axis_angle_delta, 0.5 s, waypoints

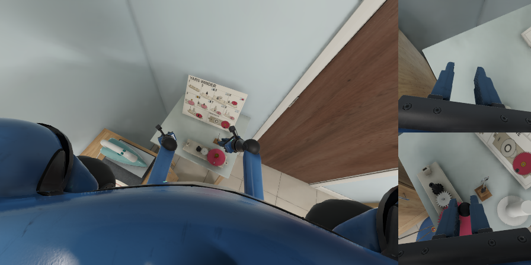R 436 -70 169, 38 49 -78, 75 -66 -4, 21. L 450 287 117, 55 40 -73, 58 -81 0, 36. Base. Head 9 62. Camera 93 11 905, 46 8 -88, 16 -99 0

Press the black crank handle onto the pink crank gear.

right position: -8.8 2.4 -4.4; rotation: -0.74 -0.62 0.24 2.4; gripper: 0.0
left position: 0.0 0.0 0.0
base: 0.0 0.0 0.0
head: -0.1 0.0
